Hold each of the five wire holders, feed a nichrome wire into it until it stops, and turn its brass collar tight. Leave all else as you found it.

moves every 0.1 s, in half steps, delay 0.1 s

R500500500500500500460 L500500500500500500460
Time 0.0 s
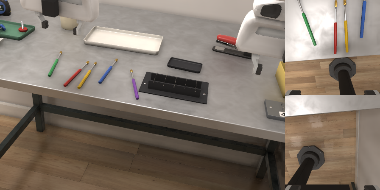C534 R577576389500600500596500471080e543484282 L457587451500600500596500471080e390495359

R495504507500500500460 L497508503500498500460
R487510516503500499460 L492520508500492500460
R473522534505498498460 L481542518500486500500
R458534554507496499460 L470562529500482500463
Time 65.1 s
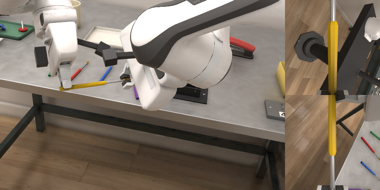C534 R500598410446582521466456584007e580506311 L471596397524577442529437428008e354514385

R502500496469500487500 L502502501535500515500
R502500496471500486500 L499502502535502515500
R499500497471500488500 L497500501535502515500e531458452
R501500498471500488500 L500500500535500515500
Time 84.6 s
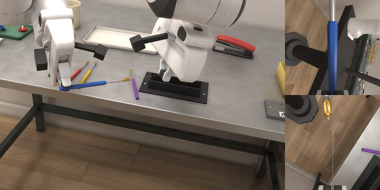C534 R523598418479598493465499594003e564501316 L471595397531557424522418447008e345535395

R491500496
R496500498500500500500
hold
hold
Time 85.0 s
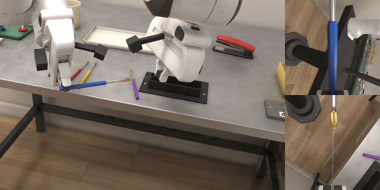C534 R521598418479597491461500592003e564501316 L471595397531557424522418447008e345535395

hold
hold
R499500502
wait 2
R498500499
R496500498
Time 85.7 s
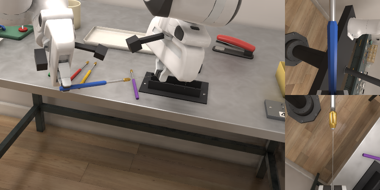C534 R521597418479597491462500592003e564501316 L471595397531557424522418447008e345535395

R494500498
R494500498
hold
hold
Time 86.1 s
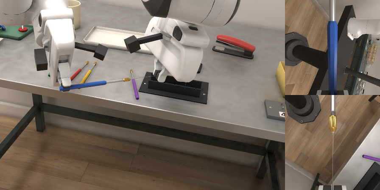C534 R520598417479597491462500592003e563501316 L471595397531557424522418447008e345535395

hold
R498500499
R494500498
R493500497
R493500497
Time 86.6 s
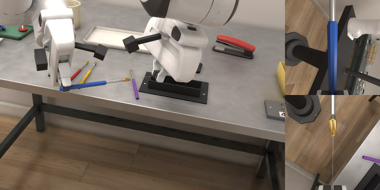C534 R519598417479597491462500592003e563501316 L471595397531557424522418447008e345535395

R493500497
R492500499
hold
R498500499500500500497
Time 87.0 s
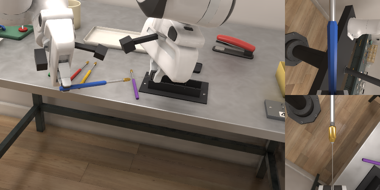C534 R517598417479597491462500592004e563501316 L471595397532557424522418447008e345535395

L500500500500502500500
hold
hold
L501500498
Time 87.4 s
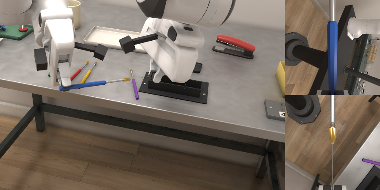C534 R517597416479597491462500592003e562501316 L471595397531557424522418447008e345535395

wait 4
R498500499500500500514
hold
hold
hold
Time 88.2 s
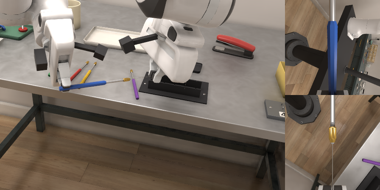C534 R517598416479597491462500592004e563501316 L471595397531557424522418447008e345535395

R502500501
hold
R498500499504500502500
R493500497510498507500
R484500496518498514500e517494481
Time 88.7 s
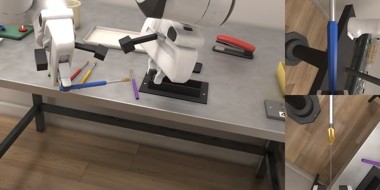C534 R517598416479597493462499592016e563500316 L471595397531557424521418447008e346535395

R476500494524498521500
R470500489527498522500
R463500489529496523500
R463502489528496525500
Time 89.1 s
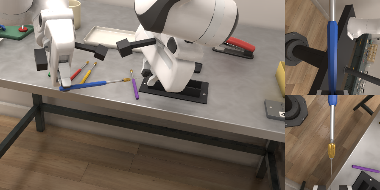C534 R512597415466594509461478589016e566499311 L471595397531557424521418447008e346535395

R467502490528496525500
R468500489529496523500
R467500490528496525500
R473500493526498522500
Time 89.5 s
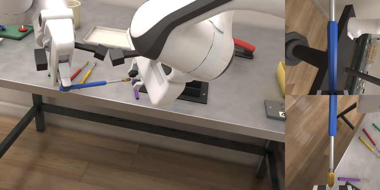C534 R504597412450582527465451580016e575502310 L471595397531557424521418447008e346535395

R481500494519498517500
R487500495511498511500
hold
hold
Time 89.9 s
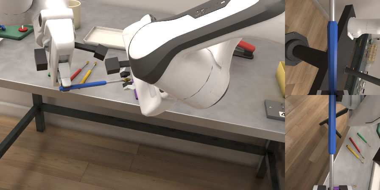C534 R500597411439570538470436571016e584510312 L471595397531557424521418447008e346535395

hold
R500500500500500500484
hold
hold
hold
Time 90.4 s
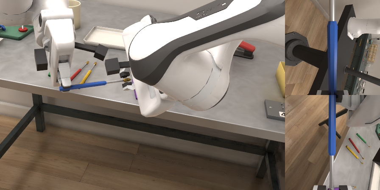C534 R500597411439570538471436571016e584510312 L471595397531557424521418447008e346535395

hold
hold
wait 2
R500502500487500495500 L500500500515500506500
R500502500474500489500 L500500500531500513500
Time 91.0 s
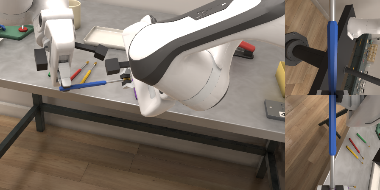C534 R500597411439570537470437572007e584510312 L471596397531558425522419446008e346535395

R502500496469500487500 L500498500537500516500
R501502498469500487500 L499500502535502515500
R501502498469500487500 L499502502535502515500
R502500496471500486500 L500500500535500515500
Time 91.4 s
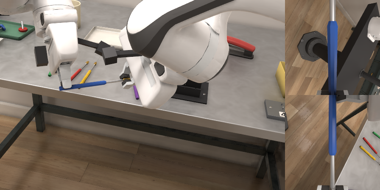C534 R500598411445581520466456583007e577504311 L470596397524578442530437428008e349521389

R502498496471500486500 L500500500535502515500
R501500498471500486500 L499500502535502515500e526452463
R501500498471500488500 L499500502533500514500
R501500498471502488500 L500500500533500514500
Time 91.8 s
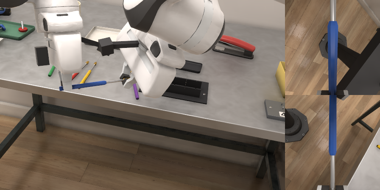C534 R500598410454589500462481591007e570502314 L470596397514593466535463414008e355509381

R502500496471500486500 L500500500535502515500
R502500496471500486500 L499500502534502517500
R501500498469500487500 L499500502534500517500
R501500498469500487500 L499500502535500515500
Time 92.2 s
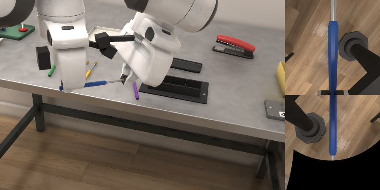C534 R500598409465590476462510592007e565505320 L470596397502600495538495408008e363498370

R502500496471500488500 L499500502533500514500
R502500496471500488500 L498500499533500514500
R501500498469500487500 L497502501535500515500
R501500498469500487500 L499500502535500515500
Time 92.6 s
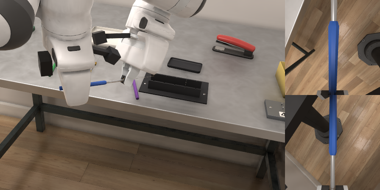C534 R501597408473585454465536586007e562511328 L470596397490597522537524410008e373491357

R501500498471500488500 L499500502533500514500
R501500498471498488500 L499500502534502512500
R499500497469498487500 L499498502536502513500
R501500498469500487500 L500498500536500513500
